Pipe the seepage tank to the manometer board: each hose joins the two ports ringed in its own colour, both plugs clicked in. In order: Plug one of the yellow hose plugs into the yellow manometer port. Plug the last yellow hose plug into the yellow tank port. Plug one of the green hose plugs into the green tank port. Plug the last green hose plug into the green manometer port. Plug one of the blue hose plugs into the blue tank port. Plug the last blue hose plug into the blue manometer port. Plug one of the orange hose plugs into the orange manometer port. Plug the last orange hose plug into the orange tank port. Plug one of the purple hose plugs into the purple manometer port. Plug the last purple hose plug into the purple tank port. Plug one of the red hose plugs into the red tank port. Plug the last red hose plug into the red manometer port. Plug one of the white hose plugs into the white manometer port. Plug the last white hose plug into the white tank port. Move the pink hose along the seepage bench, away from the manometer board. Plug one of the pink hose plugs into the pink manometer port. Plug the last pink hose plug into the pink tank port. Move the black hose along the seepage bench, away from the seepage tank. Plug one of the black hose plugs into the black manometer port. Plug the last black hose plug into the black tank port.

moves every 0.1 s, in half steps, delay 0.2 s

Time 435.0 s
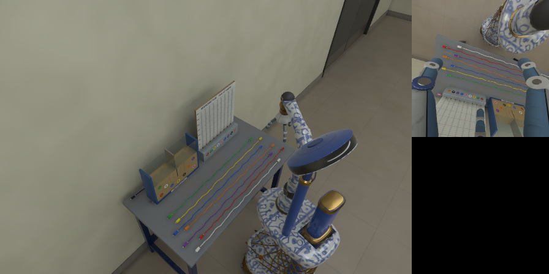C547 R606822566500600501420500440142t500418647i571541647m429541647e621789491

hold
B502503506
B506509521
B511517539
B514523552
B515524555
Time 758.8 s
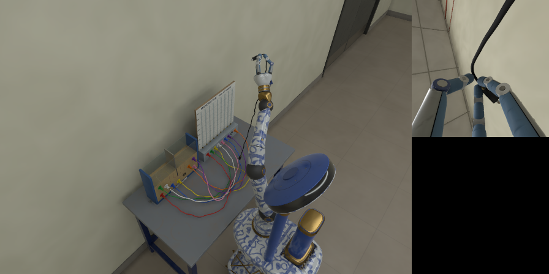C547 R568704583492436576401513501010t500478647i505500648m488502648e554793469

B502463501
B502468500
B502472500
B502478500
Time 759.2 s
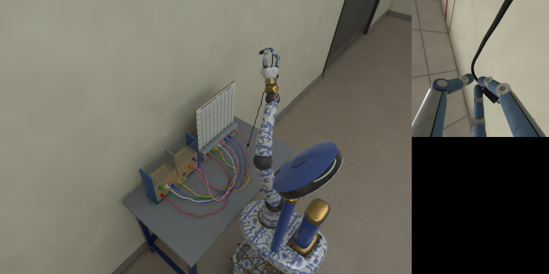C547 R579704597492436576401513501010t500478647i505500648m488502648e567793486

B501483500
B501488500
B500492501
hold
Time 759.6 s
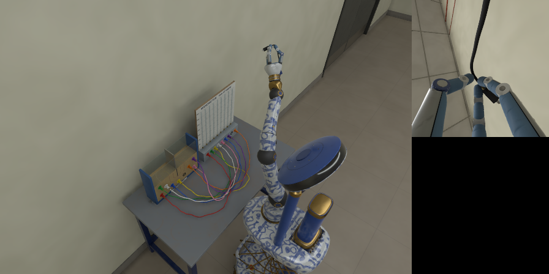C547 R584704604492436576401513501010t500478647i505500648m488502648e571793492

hold
hold
hold
hold
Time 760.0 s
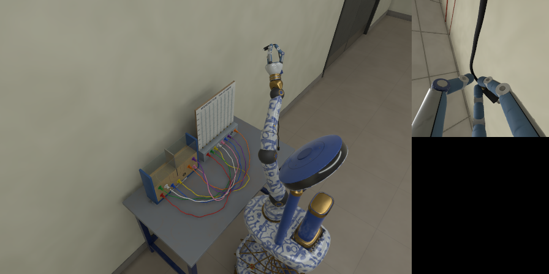C547 R584704604492436576401513501010t500478647i505500648m488502648e572793493

hold
hold
hold
hold
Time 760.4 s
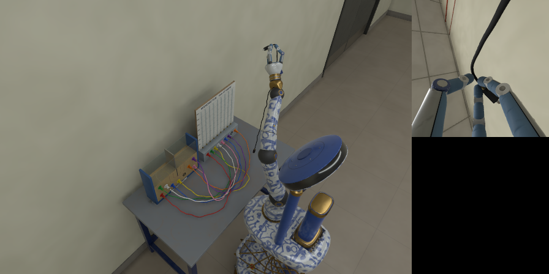C547 R584704604492436576401513501010t500478647i505500648m488502648e572793493

hold
hold
hold
hold
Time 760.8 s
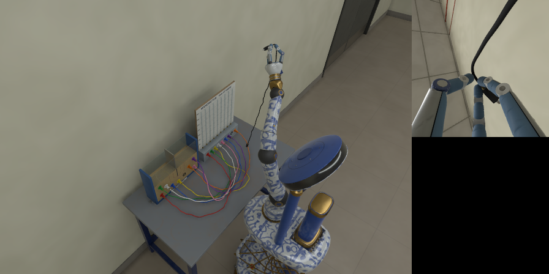C547 R584704604492436576401513501010t500478647i505500648m488502648e572793493

hold
hold
hold
hold
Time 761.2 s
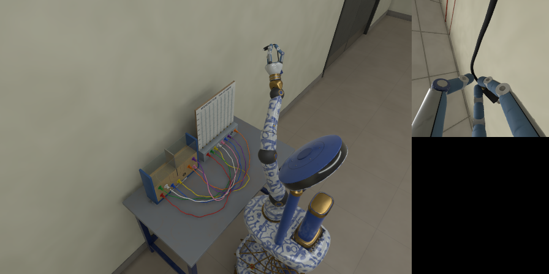C547 R584704604492436576401513501010t500478647i505500648m488502648e572793493

hold
hold
hold
hold
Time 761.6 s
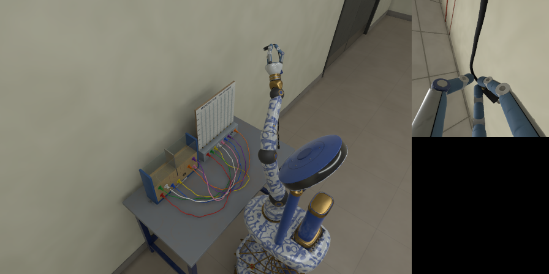C547 R584704604492436576401513501010t500478647i505500648m488502648e572793493

hold
hold
hold
hold
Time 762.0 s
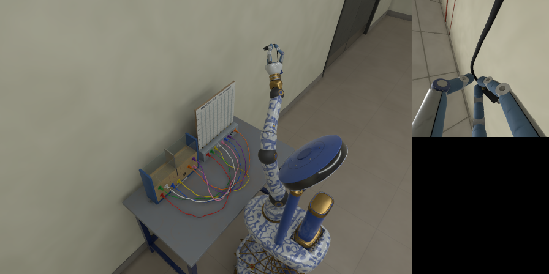C547 R584704604492436576401513501010t500478647i505500648m488502648e572793493

hold
hold
hold
hold
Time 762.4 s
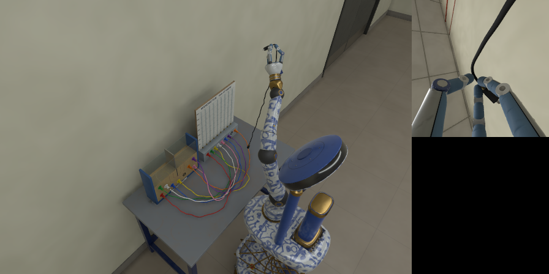C547 R584704604492436576401513501010t500478647i505500648m488502648e572793493

hold
hold
hold
hold
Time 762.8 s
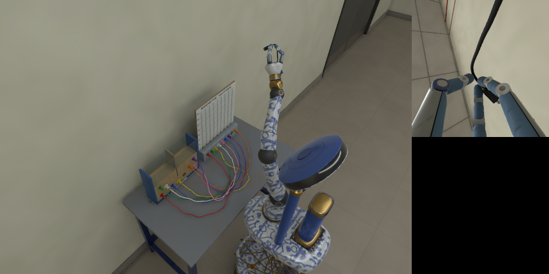C547 R584704604492436576401513501010t500478647i505500648m488502648e572793493

hold
hold
hold
hold
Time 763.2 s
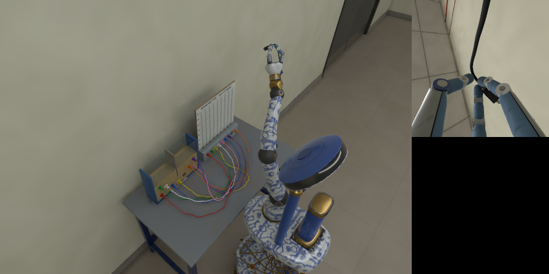C547 R584704604492436576401513501010t500478647i504500648m488502648e572793493

hold
hold
hold
hold
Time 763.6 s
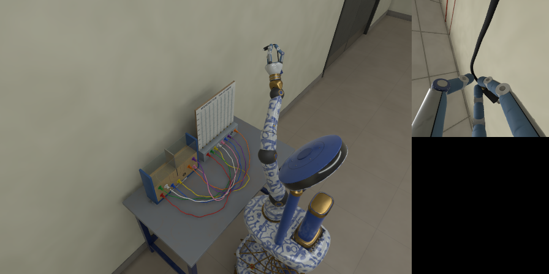C547 R584704604492436576401513501010t500478647i504500648m488502648e572793493

hold
hold
hold
hold
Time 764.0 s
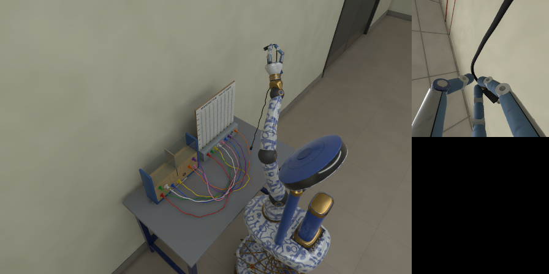C547 R584704604492436576401513501010t500478647i504500648m488502648e572793493

hold
hold
hold
hold
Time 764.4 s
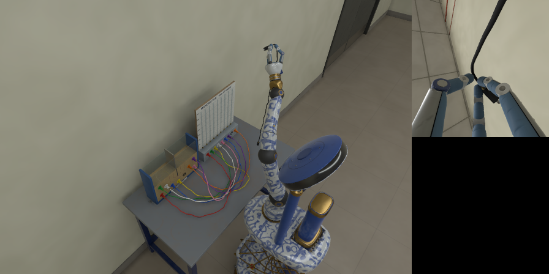C547 R584704604492436576401513501010t500478647i504500648m488502648e572793493

hold
hold
hold
hold
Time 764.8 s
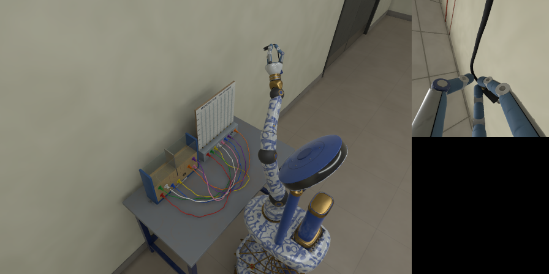C547 R584704604492436576401513501010t500478647i504500648m488502648e572793493

hold
hold
hold
hold
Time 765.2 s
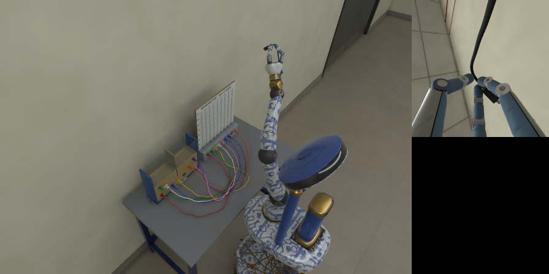C547 R584704604492436576401513501010t500478647i504500648m488502648e572793493

hold
hold
hold
hold
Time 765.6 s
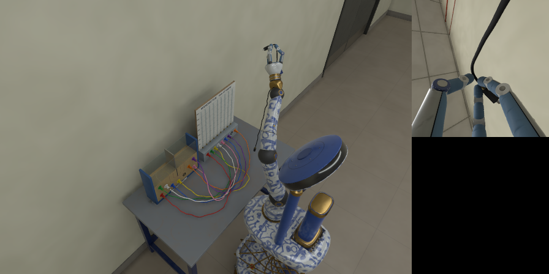C547 R584704604492436576401513501010t500478647i504500648m488502648e572793493

hold
hold
hold
hold
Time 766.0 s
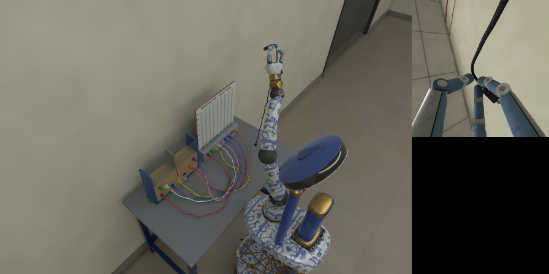C547 R584704604492436576401513501010t500478647i504500648m488502648e572793493

hold
hold
hold
hold
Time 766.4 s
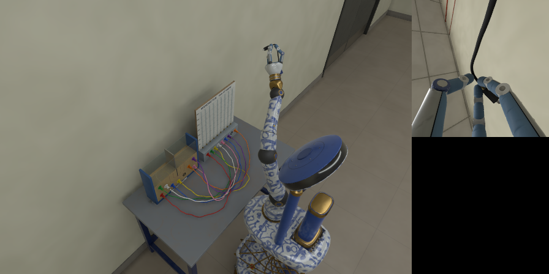C547 R584704604492436576401513501010t500478647i504500648m488502648e572793493

hold
hold
hold
hold
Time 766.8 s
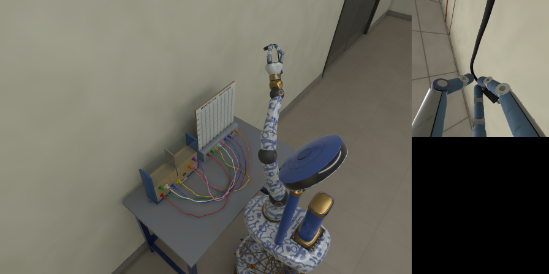C547 R584704604492436576401513501010t500478647i504500648m488502648e572793493

hold
hold
hold
hold
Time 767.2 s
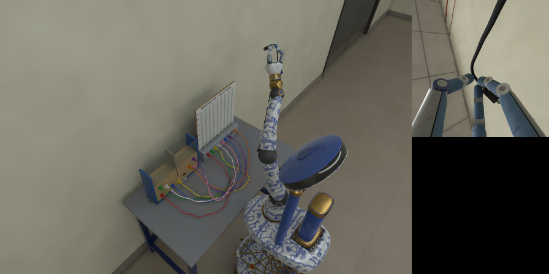C547 R584704604492436576401513501010t500478647i504500648m488502648e572793493

hold
hold
hold
hold
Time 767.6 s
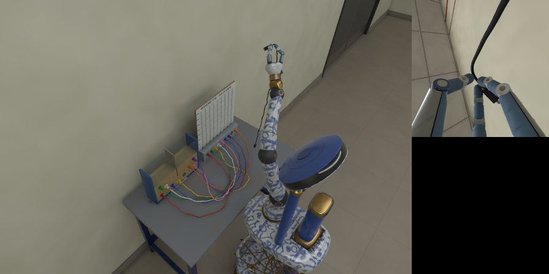C547 R584704604492436576401513501010t500478647i504500648m488502648e572793493

hold
hold
hold
R513510515498504501500
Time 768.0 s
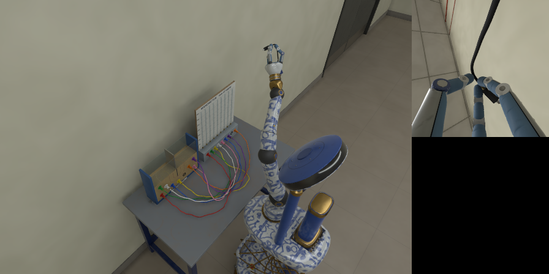C547 R584704604492436576401513501010t500478647i504500648m488502648e572793493

R526520531498506501500
R533526543498508501500
R536528546497508503500
R537528545498510504500
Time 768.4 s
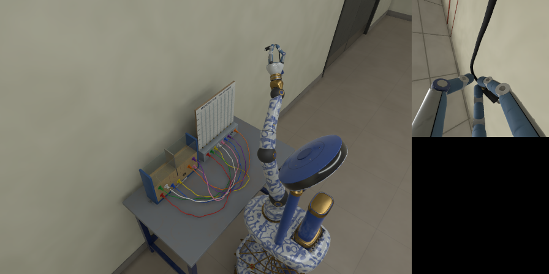C547 R588708609495436577401513505010t500478647i504500648m488502648e571795497

R537528545498510504500
R537530547497510503500
R537530547495508504500
R536532543495508504500
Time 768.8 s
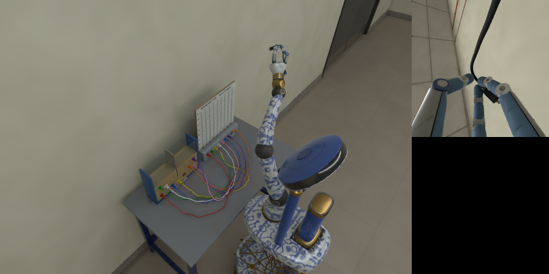C547 R595713618501437578401511510010t500478647i504500648m488502648e570797504

R531534540493508504500
R517542530484506503500
R503546516476504502500
R482544494470500502500
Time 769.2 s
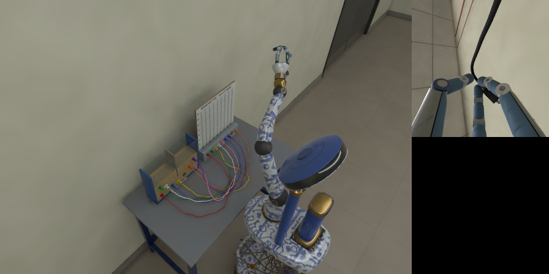C547 R602721627507441580402509516010t500478647i504500648m488502648e570800512

R466542481467496501500
R460540474466494503500
R461540472467494501500
R459540469466494500500
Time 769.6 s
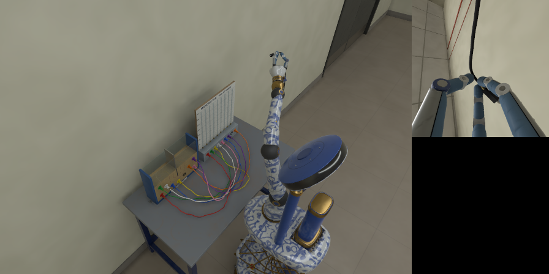C547 R597732626507462592401510512010t500478647i504500648m488502648e582792496

R453544469466492500500e598494470
R446550464465490498500e580500480
R447550458468490496500
R439558455468488493500
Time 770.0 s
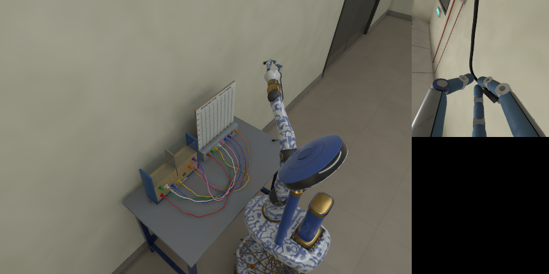C547 R587742620503485599401512504010t500478647i504500648m488502648e602789488

R433562451468486490500
R427566447468486490500
R425570445467486489500
R419576443464484488500
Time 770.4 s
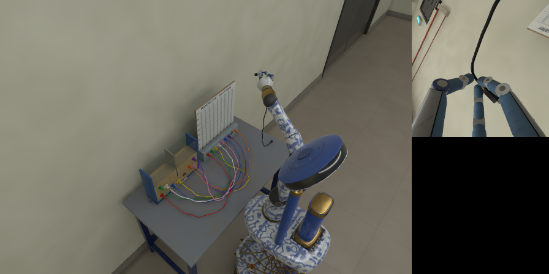C547 R574753611494505600402517493010t500478647i504500648m488502648e610790486

R413580440463484487500
R413582437464484485500
R415586436465482483500
R419590435466482479500
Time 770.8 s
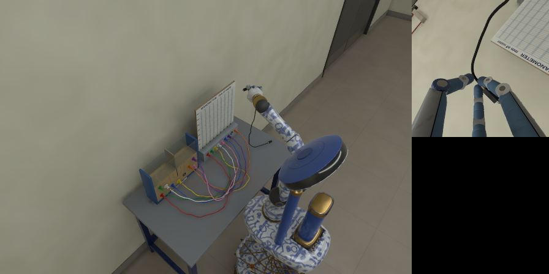C547 R554772596484533593406523476010t500478647i504500648m488502648e612791486

R424592433470482476500e486500509
R427596431473482473500
R430594431474480472500
R432594431474480472500
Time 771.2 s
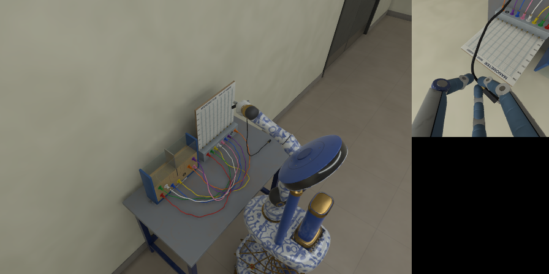C547 R540789583480552583413530460010t500478647i505500648m488502648e611790486

R431594433474480472500
R430594431473482471500
R430594431474482469500
R431596430476480471500
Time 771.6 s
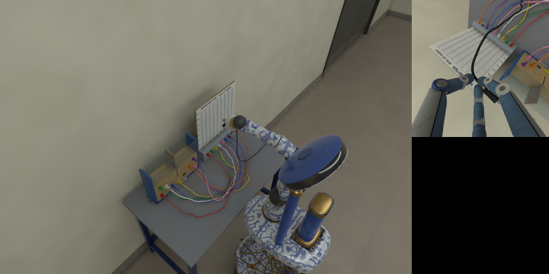C547 R525810568482570569427538443010t500478647i505500648m488502648e605790487

R431596430475482474500
R435596429478486480500
R436596426479488484500
R442596424481492490500
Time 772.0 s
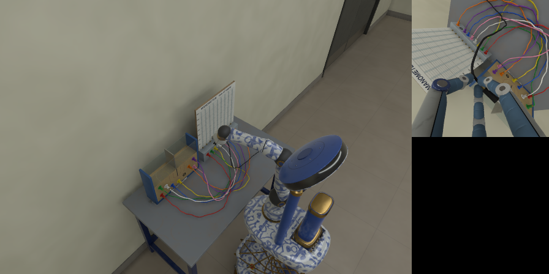C547 R510831553490584554444540428010t500478647i505500648m488502648e590789485

R444596424482494494500
R445596421483496496500
R443596422483496496500e441516479
R443598422483496496500
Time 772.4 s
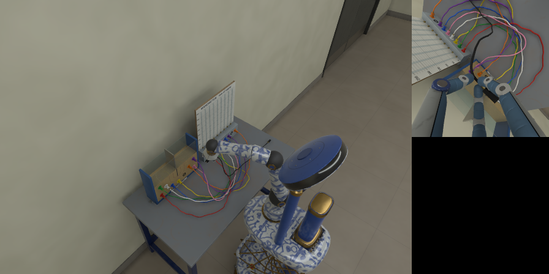C547 R497852536494591542451534420010t500478647i505500648m488502648e578791483

R444596424486496496500
R446596423486496496500
R445596421483498496500
R446596420482500497500
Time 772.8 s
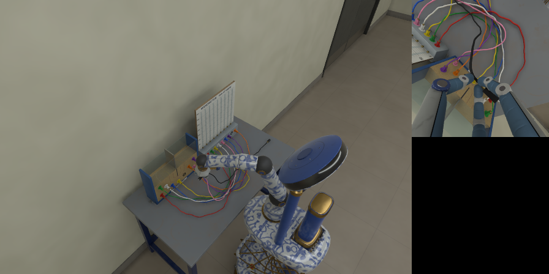C547 R485873519497595532454527415010t500478647i505500648m488502648e564795478

R448594419483504498500
R451588413484514500500
R456588407483524501500e440548469
R458586402484528503500
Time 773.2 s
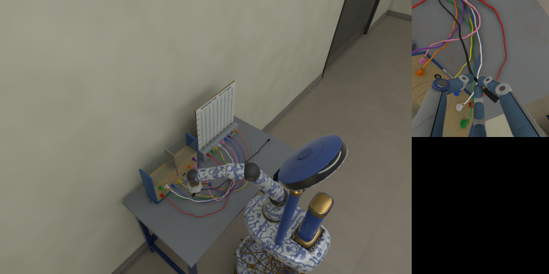C547 R473894501501598521453519414010t500478647i505500648m488502648e549804474

R459582404484530503500
R461580413486528502500
R466578424487524503500
R470576442490516503500
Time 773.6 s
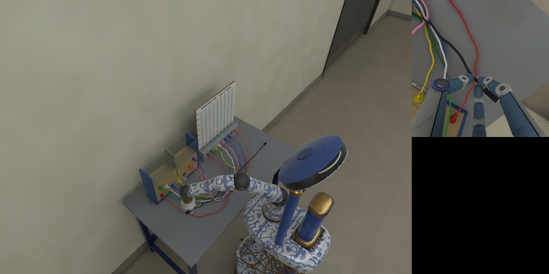C547 R464912481503599510436509424010t500478647i505500648m488502648e537815468

R473572458493510504500
R475566474496506501500
R482558484
R489544491498502501500
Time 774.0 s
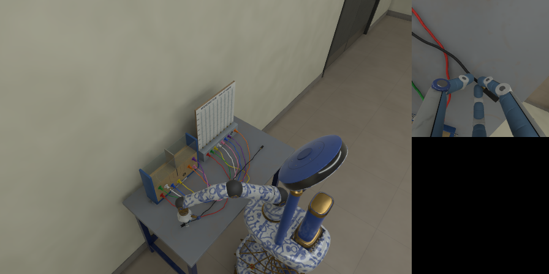C547 R458929469503600503428505431010t500478647i505500648m488502648e528827464

R492530494
R495516497
hold
R502500499500500503500
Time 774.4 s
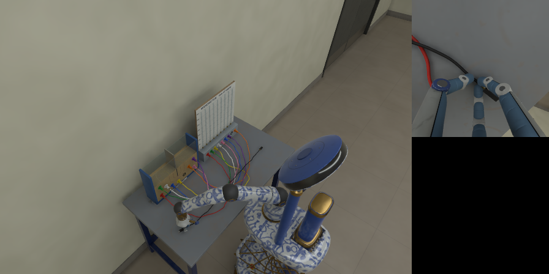C547 R455937467503600503427504431010t500478647i504500648m488502648e524834463

hold
hold
Rt500501500i503503500m495504500
Ri512507501m487507500
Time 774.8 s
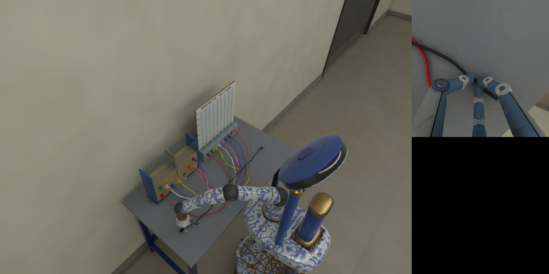C547 R455938467502600503427504431010t500478647i504500648m488502648e524834463

Ri512507500m489507498
Ri513507501m492505500
Ri506504500m500502500
Ri502502500m504500501
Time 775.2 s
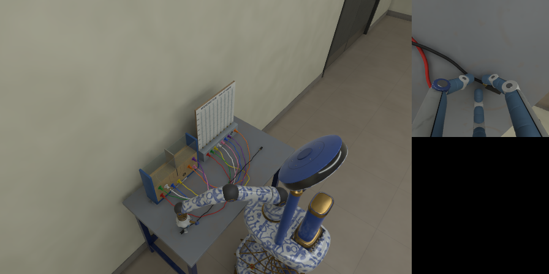C547 R455938467502600503427504431024t500478647i514506648m478508647e524834463

Ri500502499m505500500
hold
hold
R501480504i501502499m500501499
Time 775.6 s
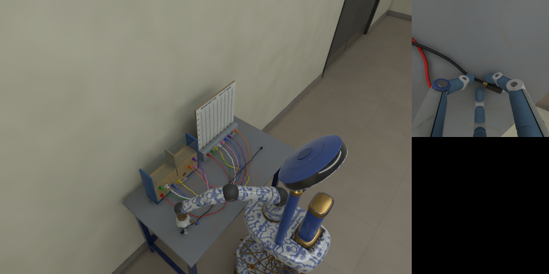C547 R455938467502600503427503431026t500478647i518509648m481510648e524834463

R502456506502498499500
R510434512503498497500e520468496
R519420520506498495500
R527402529509498492500
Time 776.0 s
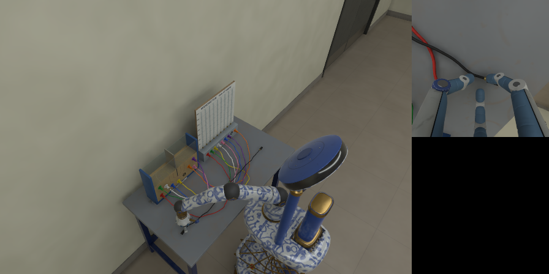C547 R456932467503600503428504431027t500479647i518511646m482510647e525831464

R534392537511496491500
R539388543512494493500
R544392549514494491500
R559424568515496490500
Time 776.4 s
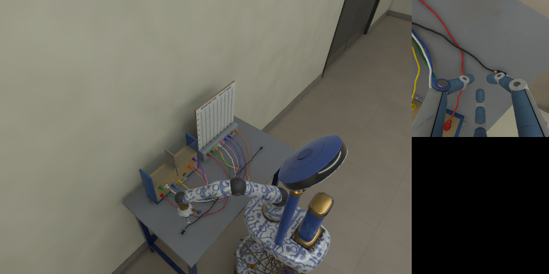C547 R462911474507599509430511430027t500479647i519511646m481511647e532821464

R575464583515496490500e546456508
R584492594515494490500
R588504596516494492500
R589510600516494492500
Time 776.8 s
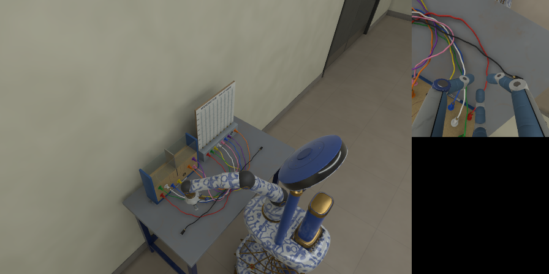C547 R476898489512597519433522429027t500479647i519511646m481511647e543810467

R589512597515494490500
R588512596515494490500
R586512597516494492500
R588512599515494493500e526482515
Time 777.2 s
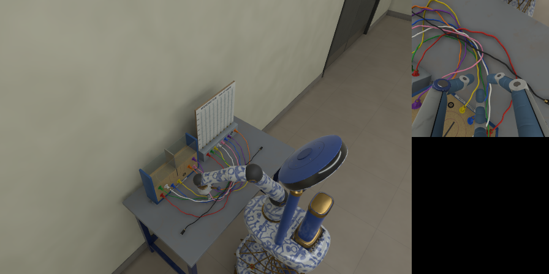C547 R495900510516594530438533429027t500479647i519511646m481511647e552802471

R588512599514494491500e521486516
R586512597511496491500e518490519
R586512600511496491500
R587512602512494493500
